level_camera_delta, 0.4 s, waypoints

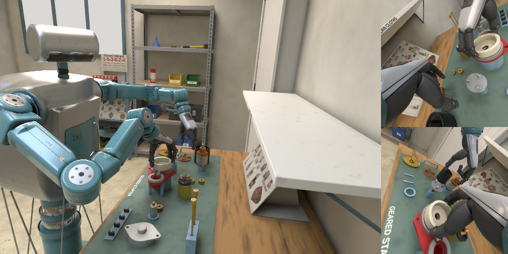R -94 414 865, -1 100 1, 75 0 66, 70, tips 16 3 125, 24 88 125, 6 88 125. L 5 389 999, 0 100 0, -58 0 81, 45, tips 15 -5 124, 15 -88 125, 6 -43 74. Base. Camera 1327, 1 30 96, 100 -4 0

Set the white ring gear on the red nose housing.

R499502501500500500485t499514500i500493500m500493499 L500500500500500500499t500500500i500501500m500500499 B500500500
